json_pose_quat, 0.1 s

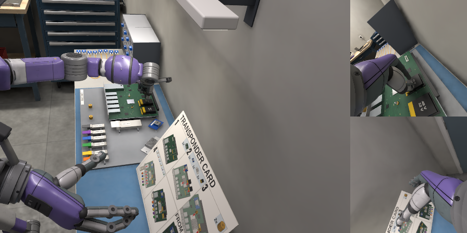R 421 -356 413, 86 43 -27, 35 -89 -30, 96, tips 15 -12 123, 21 106 124, 4 106 125, -13 107 122. L 640 395 61, 0 1 -100, 0 -100 -1, 4, tips 15 -33 124, 16 -60 125, 6 -43 74, -10 -40 66. Base. Camera 397 -669 815, 28 74 -61, 96 -26 11
{"right": {"position": [0.421, -0.356, 0.413], "rotation": [0.231, -0.793, -0.055, -0.560], "gripper": 0.096, "thumb": [0.015, -0.012, 0.123], "index": [0.021, 0.106, 0.124], "middle": [0.004, 0.106, 0.125], "ring": [-0.013, 0.107, 0.122]}, "left": {"position": [0.640, 0.395, 0.061], "rotation": [0.003, -1.000, -0.002, 0.001], "gripper": 0.004, "thumb": [0.015, -0.033, 0.124], "index": [0.016, -0.060, 0.125], "middle": [0.006, -0.043, 0.074], "ring": [-0.010, -0.040, 0.066]}, "base": [0.000, 0.000, 0.000]}

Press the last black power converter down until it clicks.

{"left": {"position": [0.640, 0.396, 0.055], "gripper": 0.005, "thumb": [0.016, -0.034, 0.124], "index": [0.016, -0.058, 0.124], "ring": [-0.010, -0.040, 0.065]}}
